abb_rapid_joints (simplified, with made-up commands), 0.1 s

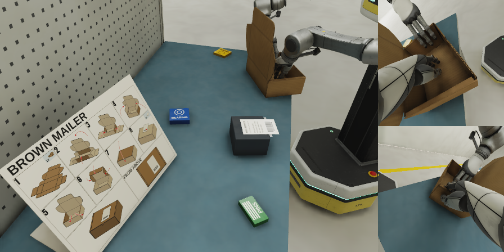R joints 62 64 -83 119 88 -38 -25, 524 -162 894, 0 -2 -100, 7 100 -2, 21, tips 26 88 116, 32 123 128, 6 127 137, -21 123 129. L joints 60 45 -73 107 79 -58 -21, 573 82 878, 2 20 -98, 1 98 20, 34, tips 26 -88 116, 33 -133 123, 6 -143 130, -22 -135 124. Torso joints 783. Base. Camera 1214 1033 1540, -19 -75 -63, -97 24 0
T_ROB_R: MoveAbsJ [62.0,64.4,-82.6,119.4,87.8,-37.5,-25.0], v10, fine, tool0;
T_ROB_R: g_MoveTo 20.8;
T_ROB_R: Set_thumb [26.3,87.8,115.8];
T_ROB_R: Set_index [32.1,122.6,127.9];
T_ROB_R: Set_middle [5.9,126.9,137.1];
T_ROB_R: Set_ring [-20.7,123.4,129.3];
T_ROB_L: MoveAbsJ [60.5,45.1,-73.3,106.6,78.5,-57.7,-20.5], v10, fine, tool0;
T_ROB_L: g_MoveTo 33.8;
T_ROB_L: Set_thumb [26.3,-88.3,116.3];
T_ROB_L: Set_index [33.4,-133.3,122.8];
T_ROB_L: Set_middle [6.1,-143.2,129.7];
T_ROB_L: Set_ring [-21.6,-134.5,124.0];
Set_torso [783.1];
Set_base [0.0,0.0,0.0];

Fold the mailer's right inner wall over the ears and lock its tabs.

T_ROB_R: MoveAbsJ [62.1,64.4,-82.5,119.2,88.3,-37.6,-25.2], v20, fine, tool0;
T_ROB_R: g_MoveTo 5.1;
T_ROB_R: Set_thumb [27.8,95.5,108.8];
T_ROB_R: Set_index [30.1,110.6,131.0];
T_ROB_R: Set_middle [5.9,117.9,140.1];
T_ROB_R: Set_ring [-18.8,111.9,132.4];
T_ROB_L: MoveAbsJ [61.5,43.5,-75.1,105.4,77.4,-60.1,-18.9], v80, fine, tool0;
T_ROB_L: g_MoveTo 30.5;
T_ROB_L: Set_index [33.7,-132.8,122.6];
T_ROB_L: Set_middle [4.1,-136.4,133.3];
T_ROB_L: Set_ring [-21.5,-134.5,124.0];
Set_base [0.0,-0.1,0.0];
